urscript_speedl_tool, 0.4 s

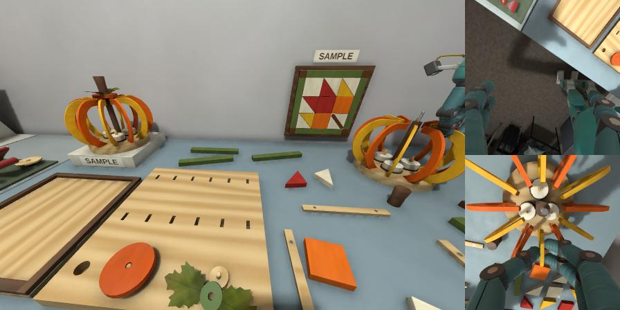R 459 107 312, 8 100 -4, 96 -7 26, 3, tips 0 -11 145, 12 10 146, -12 9 147. L -417 -81 -76, 0 100 0, 90 0 43, 126, tips 0 75 145, 12 -74 147, -12 -74 147. Base. Head -25 29. Camera 235, 0 48 88, 100 0 0

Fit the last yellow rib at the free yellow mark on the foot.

speedl(in_tool([-0.006, 0.007, -0.069, 0.00, 0.00, 0.00]), a=5) # right
rq_move(233) # right
set_thumb([0.000, -0.009, 0.001]) # right
set_index([0.000, 0.009, 0.001]) # right
set_middle([0.000, 0.013, 0.001]) # right
speedl(in_tool([0.000, 0.000, 0.000, 0.00, 0.00, 0.00]), a=5) # left
rq_move(0) # left
set_thumb([0.000, 0.000, 0.000]) # left
set_index([0.000, 0.000, 0.000]) # left
set_middle([0.000, 0.000, 0.000]) # left
set_base([0.000, 0.000, 0.000])
set_head([0.00, 0.00])
